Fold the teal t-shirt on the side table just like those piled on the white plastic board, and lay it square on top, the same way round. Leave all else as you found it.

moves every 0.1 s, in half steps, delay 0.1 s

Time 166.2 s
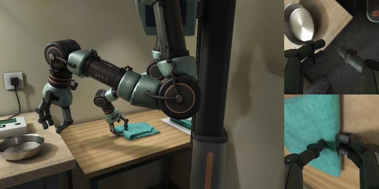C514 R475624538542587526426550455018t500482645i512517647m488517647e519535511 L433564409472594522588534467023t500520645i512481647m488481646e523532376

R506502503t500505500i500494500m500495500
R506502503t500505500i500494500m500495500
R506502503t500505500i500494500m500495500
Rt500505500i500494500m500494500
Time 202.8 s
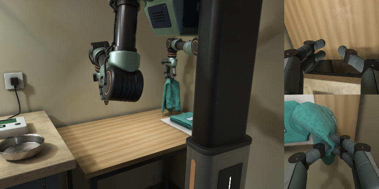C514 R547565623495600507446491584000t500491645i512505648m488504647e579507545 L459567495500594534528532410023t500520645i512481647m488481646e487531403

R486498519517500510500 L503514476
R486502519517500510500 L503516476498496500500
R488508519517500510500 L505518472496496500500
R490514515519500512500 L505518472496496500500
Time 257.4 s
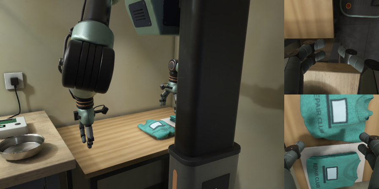C514 R536592553487599503448490585100t500441646i512558647m488558647e577535480 L450594445499599515544514411023t500520645i512481647m488481646e473514363

R449500504490498497500
R455500503490498497500
R461500504492500497500
R468500502494500499500
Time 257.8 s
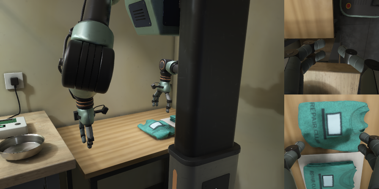C514 R526593553489599496447498585100t500441646i512558647m488558647e567533485 L450594445499599515544514411023t500520645i512481647m488481646e473514363

R480498502496500500500
hold
hold
hold
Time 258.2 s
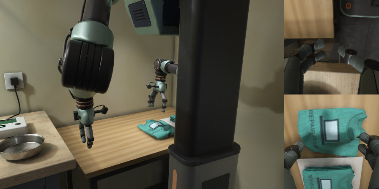C514 R522593554490599493447500585100t500441646i512558647m488558647e565532487 L450594445499599515544514411023t500520645i512481647m488481646e473514363

hold
hold
R504498498
hold
hold
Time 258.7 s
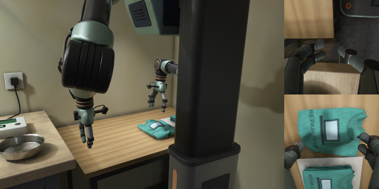C514 R522593554490599494447500585100t500441646i512558647m488558647e565532487 L450594445499599515544514411023t500520645i512481647m488481646e473514363

hold
R506510501
R510522501502500498500
R512532503504500498500
R514536504504500496500
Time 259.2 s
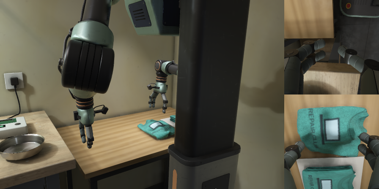C514 R523595554490599494447500585100t500441646i512558647m488558647e566532487 L450594445499599515544514411023t500520645i512481647m488481646e473514363

R515540506504500496500
R513542506504500498500
R513542506504500498500
R513538506504500496500
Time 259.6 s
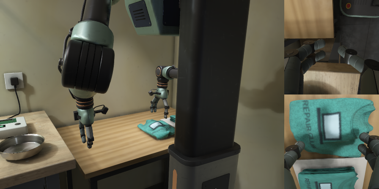C514 R526605556492600497447498585100t500441646i512558647m488558647e567532488 L450594445499599515544514411023t500520645i512481647m488481646e473514363

R514534504
R512528503504500498500
R506524501
R502522498
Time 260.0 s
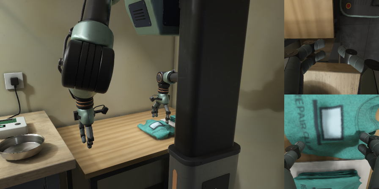C514 R528612557494600500447497585100t500441646i512558647m488558647e567532489 L450594445499599515544514411023t500520645i512481647m488481646e473514363

R498522496
R494522495
R493520493
R491520493
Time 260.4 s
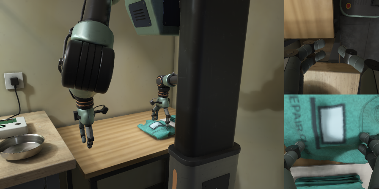C514 R528617556494600500447497585100t500441646i512558647m488558647e566532490 L450594445499599515544514411023t500520645i512481647m488481646e473514363

R491518493
R491518493
R491516493
R493514493
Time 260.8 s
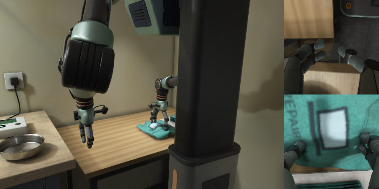C514 R526621555494600500447497585100t500441646i512558647m488558647e564531491 L450594445499599515544514411023t500520645i512481647m488481646e473514363

R495510493
R496508496
R498506496
hold
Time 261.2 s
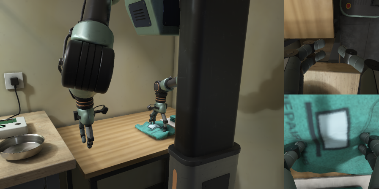C514 R524623554494600500448497585100t500441646i512558647m488558647e563531491 L450594445499599515544514411023t500520645i512481647m488481646e473514363

hold
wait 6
R502498498i500500499
R502488498
R502474498m500500499
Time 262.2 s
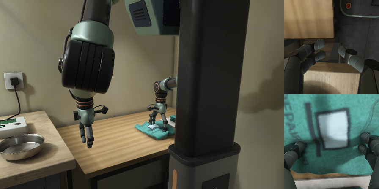C514 R524622554494600500448497585100t500441646i512558646m488558647e563531491 L450594445499599515544514411023t500520645i512481647m488481646e473514363

R500452498498500502500
R498428498498500504500i500500501
R496412498497500506500m500500501
R496404496495500507500m500500501
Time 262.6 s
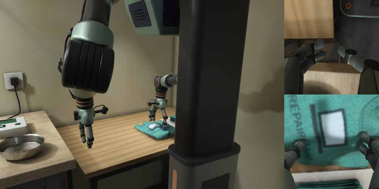C514 R524614554493600499448497585100t500441646i512558646m488558646e565532488 L450594445499599515544514411023t500520645i512481647m488481646e473514363

R496406498493500505500
R496418500492500501500
R496446502492500499500
hold
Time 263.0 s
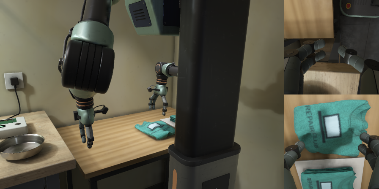C514 R523594554489599495448499585100t500441646i512558647m488558647e565532486 L450594445499599515544514411023t500520645i512481647m488481646e473514363

hold
hold
R507500491504500502500t500504500i500496500m500497500
R512504483508500503500t500512500i500488500m500489500
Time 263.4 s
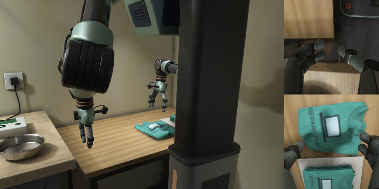C514 R522593554490599494448500585100t500441646i512558647m488558647e565533486 L450594445499599515544514411023t500520645i512481647m488481646e473514363

R515506476510500503500m500489500
R515506474509500505500t500508500i500488500m500489500
R518508470511500505500t500504500i500488500m500489500
R520510468513500506500t500504500i500488500m500488500
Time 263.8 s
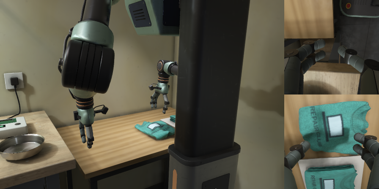C514 R525594549487599500448493585076t500452646i512545647m488546647e570535477 L450594445499599515544514411023t500520645i512481647m488481646e473514363

R520510468513500506500t500505500i500488500m500488500
R522512466513500506500t500508500i500488500m500488500
R522514466515502506500t500509500i500495500m500489500
R520518464515502506500t500512500i500495500m500495500
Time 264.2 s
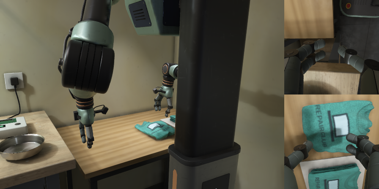C514 R529597543483598510448483584055t500459646i512531647m488532647e575535464 L450594445499599515544514411023t500520645i512481647m488481646e473514363

R520520466515500506500t500512500i500496500m500496500
R520522468515500508500t500503499i500495499m500496499
R517524472515500508500t500511497i500488497m500488497
R517526474515500506500t500504499i500498499m500497499
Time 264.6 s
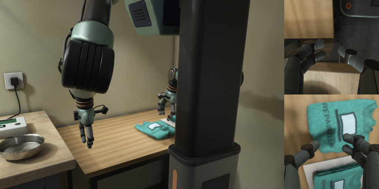C514 R533601536478595520450471582039t500469645i512526646m488526646e580533453 L450594445499599515544514411023t500520645i512481647m488481646e473514363

R513528477515500506500t500510498i500495499m500495499
R512530479515502506500t500498501i500505501m500505501
R510532481513502506500
R510532483513502506500i500504501m500505501
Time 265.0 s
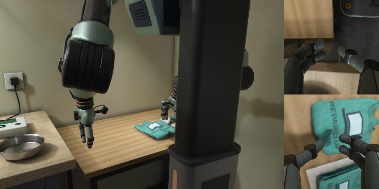C514 R536607532475592531452461578030t500476644i512523646m488522646e584531445 L450594445499599515544514411023t500520645i512481647m488481646e473514363

R508530485513500506500t500498501i500502501
R507526489512500503500
R507524489510500503500
R505520491508502503500
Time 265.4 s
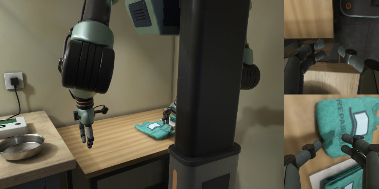C514 R537612530472588538453453575036t500473645i512526647m488526646e585530442 L450594445499599515544514411023t500520645i512481647m488481646e473514363

R505512494
hold
hold
hold
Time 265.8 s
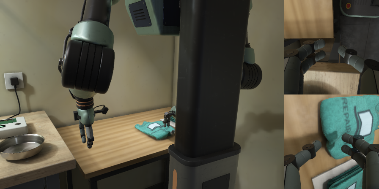C514 R538615529471587541455450574036t500473645i512526647m488526646e586530441 L450594445499599515544514411023t500520645i512481647m488481646e473514363

hold
hold
R498500502
R498500504
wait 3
